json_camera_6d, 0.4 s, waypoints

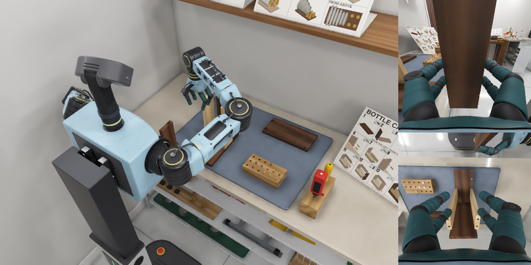R -1 -127 1449, 8 70 71, -81 -37 46, 51, tips 18 -33 131, 19 33 132, -19 34 131, -19 -33 131. L -129 86 1538, 82 36 -45, -57 61 -54, 62, tips 18 38 130, 19 -41 131, -19 -41 131, -19 38 131. Base. Camera 1291, -8 -70 -71
{"right": {"position": [-0.001, -0.127, 1.449], "rotation": [-0.583, 0.608, -0.539, -0.809, -0.370, 0.457], "gripper": 0.051, "thumb": [0.018, -0.033, 0.131], "index": [0.019, 0.033, 0.132], "middle": [-0.019, 0.034, 0.131], "ring": [-0.019, -0.033, 0.131]}, "left": {"position": [-0.129, 0.086, 1.538], "rotation": [-0.079, -0.702, -0.708, -0.573, 0.613, -0.543], "gripper": 0.062, "thumb": [0.018, 0.038, 0.130], "index": [0.019, -0.041, 0.131], "middle": [-0.019, -0.041, 0.131], "ring": [-0.019, 0.038, 0.131]}, "base": [0.000, 0.000, 0.000]}

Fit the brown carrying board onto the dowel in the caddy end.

{"right": {"position": [0.003, -0.126, 1.447], "rotation": [-0.582, 0.607, -0.540, -0.809, -0.370, 0.456], "gripper": 0.051, "thumb": [0.018, -0.034, 0.131], "index": [0.019, 0.033, 0.131], "middle": [-0.019, 0.034, 0.131], "ring": [-0.019, -0.034, 0.132]}, "left": {"position": [-0.056, 0.020, 1.591], "rotation": [-0.079, -0.701, -0.708, -0.572, 0.614, -0.544], "gripper": 0.048, "thumb": [0.018, 0.001, 0.119], "index": [0.020, 0.016, 0.104], "middle": [-0.018, 0.016, 0.104], "ring": [-0.018, -0.017, 0.105]}, "base": [0.000, 0.000, 0.000]}
